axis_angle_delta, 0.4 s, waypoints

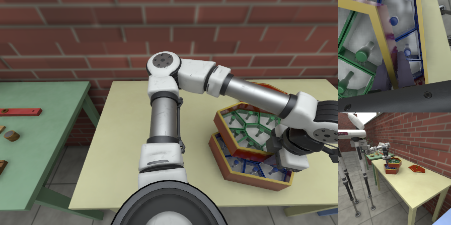R 445 -312 122, 10 -2 -99, -97 21 -10, 10. Base. Head 0 50. Camera 248 0 579, 64 0 -76, 0 -100 0

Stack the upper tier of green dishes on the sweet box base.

position: -2.2 0.4 0.4; rotation: 0.21 -0.98 0.03 2.0; gripper: 0.0
base: 0.0 0.0 0.0
head: -0.9 0.0
